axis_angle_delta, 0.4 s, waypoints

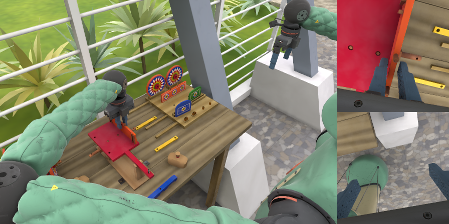R 449 -439 303, 0 0 -100, 0 -100 0, 110. L 748 190 130, 0 0 -100, 0 -100 0, 17. Base. Camera 103 526 833, 54 -50 -67, -68 -73 0

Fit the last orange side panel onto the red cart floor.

right position: 0.0 0.0 0.0
left position: 0.2 -0.7 5.3; rotation: 0.01 -0.13 -0.99 1.5
base: 0.0 0.0 0.0
